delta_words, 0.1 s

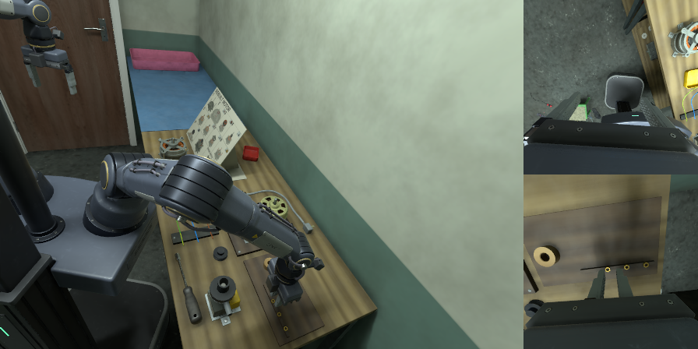R 174 728 379, 0 100 -1, 37 -1 -93, 20. L -626 440 884, 0 100 0, 100 0 -9, 110. Base. Camera 780, 11 61 78, 98 -18 0

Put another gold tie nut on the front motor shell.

R away 1 L right 0 tipaway 0 B500500500
